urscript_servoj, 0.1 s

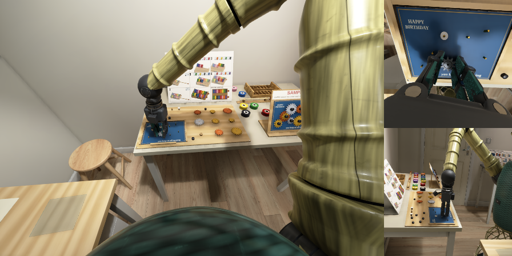R joints 138 11 45 115 -48 -50 89, 597 50 838, -1 0 -100, -35 -94 0, 28. Torso joints 448. Camera 131 -15 1300, 70 -13 -70, -19 -98 0
servoj([2.4102, 0.1898, 0.7839, 2.0105, -0.8391, -0.8687, 1.5454])
rq_move(192)
set_torso([0.448])

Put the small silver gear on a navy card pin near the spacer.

servoj([2.4059, 0.1854, 0.7784, 2.0108, -0.8428, -0.8607, 1.5467])
rq_move(210)
